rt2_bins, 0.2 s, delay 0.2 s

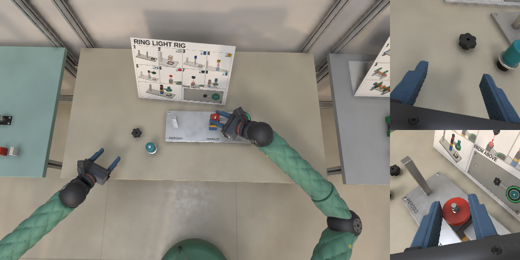R 890 -51 160, 44 72 -53, 85 -52 0, 35. L 725 385 97, 76 -34 -55, -40 -92 1, 70. Base. Camera 587 29 1106, 25 0 -97, 4 -100 1

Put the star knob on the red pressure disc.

0 128 128 128 128 128 128 112 128 128 128 128 128 128 94 128 128 128
